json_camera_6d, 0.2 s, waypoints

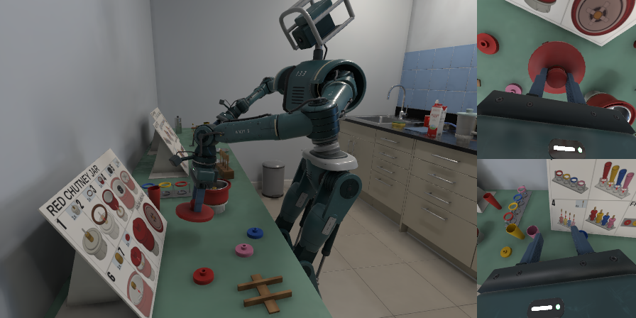R -138 -141 1423, -75 63 -18, -46 -31 83, 55. L -123 133 826, -19 96 23, -30 -28 91, 36. Base. Camera 463, 0 -96 -27
{"right": {"position": [-0.138, -0.141, 1.423], "rotation": [-0.473, -0.709, -0.524, -0.457, -0.311, 0.834], "gripper": 0.055}, "left": {"position": [-0.123, 0.133, 0.826], "rotation": [-0.934, -0.101, -0.343, -0.305, -0.275, 0.912], "gripper": 0.036}, "base": [0.000, 0.000, 0.000]}

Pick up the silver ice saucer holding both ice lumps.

{"right": {"position": [-0.108, -0.130, 1.458], "rotation": [-0.434, -0.691, -0.578, -0.515, -0.336, 0.789], "gripper": 0.020}, "left": {"position": [-0.123, 0.109, 0.840], "rotation": [-0.912, -0.241, -0.332, -0.255, -0.300, 0.919], "gripper": 0.022}, "base": [0.000, 0.000, 0.000]}
